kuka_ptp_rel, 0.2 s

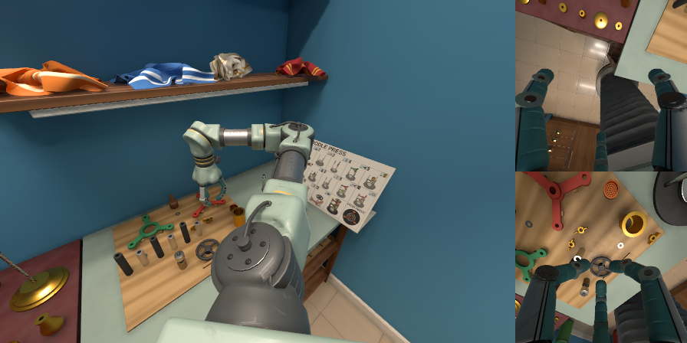R joints 72 106 -70 113 -120 110 7, 252 -574 189, -1 0 -100, -81 58 0, 32, tips 0 -27 146, 20 11 145, -20 11 146. L joints 111 9 -88 89 -108 117 -48, 452 -29 325, 0 0 -100, 0 -100 0, 142, tips 0 82 147, 71 -41 147, -71 -41 147. Torso joints 367. Base. Head -84 32. Camera 34 -93 623, 9 -84 -53, -99 -10 0

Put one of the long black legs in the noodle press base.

R: PTP_REL {A1 -1.54, A2 -7.78, A3 1.49, A4 -1.57, A5 -2.74, A6 0.81, A7 5.40}
R: GRIP(37.3)
L: PTP_REL {A1 0.02, A2 0.00, A3 0.03, A4 0.08, A5 0.00, A6 0.01, A7 0.09}
